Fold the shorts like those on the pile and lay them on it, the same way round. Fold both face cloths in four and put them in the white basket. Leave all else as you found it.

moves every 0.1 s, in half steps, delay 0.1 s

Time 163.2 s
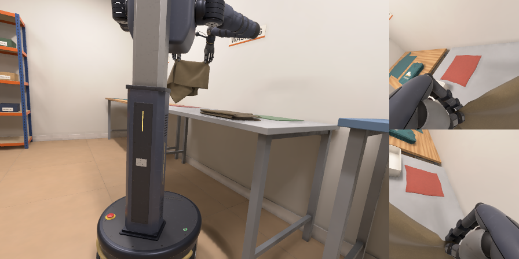C509 R516428616494599511508490599000t514536625i521550626m505552626r487548622l472549609e576396531 L463429620508599510492510401000t518463625i522448626m505449625r487453622l473451610e378387574

L504498499 B500500470
R505500497 B500500462
B500500455
B500500448
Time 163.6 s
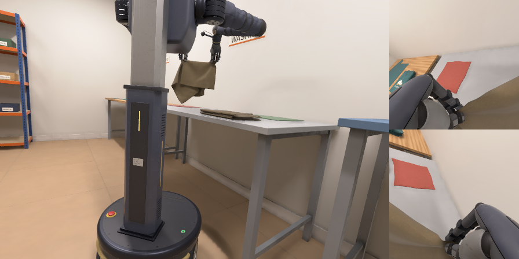C509 R532428608495599511519490598000t514536625i521550626m505552626r487548622l472549609e582396517 L480429618509599509481510402000t518463625i522448626m505449625r487453622l473451610e390387582

R500498498 L501498496 B500500442
B500500437
R503498497 B500500432
L502498499 B500500427
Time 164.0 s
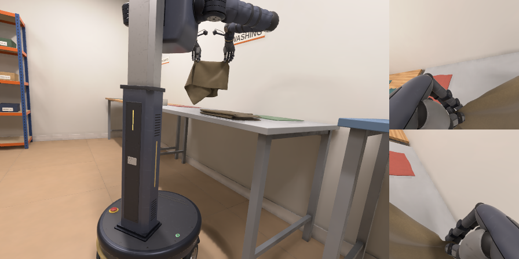C509 R557428591497599512537490593000t513536625i521550626m505552626r487548622l472549609e589396493 L508429611511599507463510407000t518463625i522448626m505449625r487453622l473451610e412387592

B500500423
B500500420
B500500418
R499498498500502500500 B500500417
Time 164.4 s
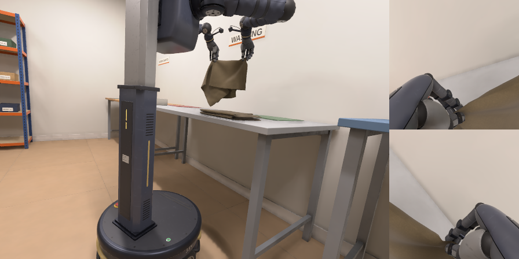C509 R583428563500599512558490581000t513536625i521550626m505552626r487548622l472549609e590396460 L540429594512599504442510419000t518463625i522448626m505449625r487453622l473451610e443387598

B500500417
B500500418
B500500419
B500500422
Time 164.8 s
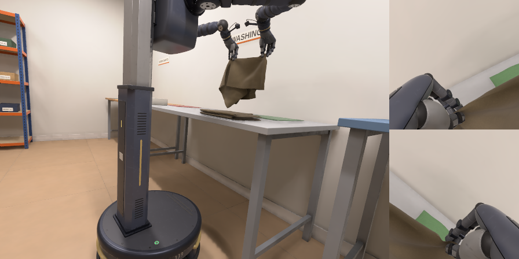C509 R602428528503599512576490564000t513536625i521550625m505552626r487548622l472549609e584396427 L568429569512599501424510436000t518463625i522448626m505449625r487453622l473451610e475387597

B500500425
B500500429
B500500434
B500500440
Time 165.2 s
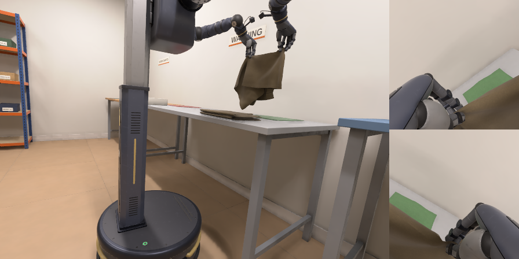C509 R611428495506599511588490546000t512536624i521550625m505552626r487548622l472549609e571396400 L587429542512599498412510453000t518463625i522448626m505449625r487453622l473451610e502387590

R498500501 L498498501 B500500446
B500500453
B500500460
R499498504 L497498503 B500500468
